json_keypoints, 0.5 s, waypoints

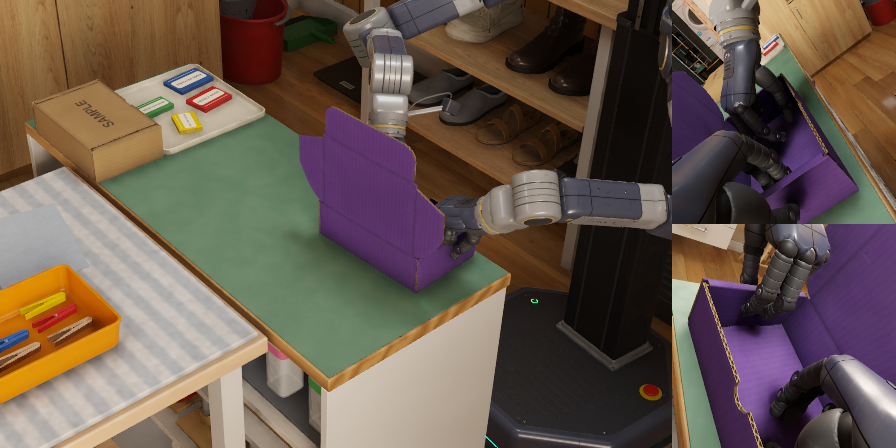R 536 17 866, -1 0 -100, 65 76 0, 22, tips 15 28 124, 24 65 125, 6 65 125, -10 40 66, -22 39 59. L 525 160 885, 2 -17 -98, -17 97 -17, 4, tips 15 -42 123, 24 -61 125, 6 -61 125, -10 -41 57, -22 -41 52. Base. Camera 1479 1178 1954, -47 -65 -59, -82 57 1
{"right": {"points": [536.3, 16.9, 986.3, 522.1, 1.1, 866.4, 549.1, 32.9, 866.3], "thumb": [14.7, 28.4, 123.9], "index": [24.0, 64.8, 125.2], "middle": [6.0, 65.2, 125.0], "ring": [-9.6, 40.0, 66.1], "little": [-21.6, 39.4, 59.1]}, "left": {"points": [522.4, 180.8, 1003.1, 523.1, 171.8, 882.9, 527.3, 148.4, 887.1], "thumb": [15.4, -41.9, 123.5], "index": [23.7, -61.0, 125.0], "middle": [6.1, -61.1, 125.0], "ring": [-9.9, -41.0, 57.4], "little": [-21.7, -41.0, 52.3]}, "base": [0.0, 0.0, 0.000]}

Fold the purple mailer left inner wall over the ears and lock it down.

{"right": {"points": [539.5, 16.7, 986.2, 526.0, 1.3, 866.2, 552.6, 32.6, 866.2], "thumb": [14.7, 28.2, 123.8], "index": [24.0, 64.6, 125.1], "ring": [-9.7, 40.0, 66.2], "little": [-21.0, 39.5, 58.4]}, "left": {"points": [523.6, 180.1, 1003.5, 525.2, 175.9, 882.4, 531.5, 144.1, 888.1], "thumb": [15.1, -37.1, 124.1], "index": [23.7, -65.6, 125.2], "middle": [6.3, -66.4, 125.7], "ring": [-9.9, -40.0, 58.4], "little": [-21.7, -40.0, 53.3]}}
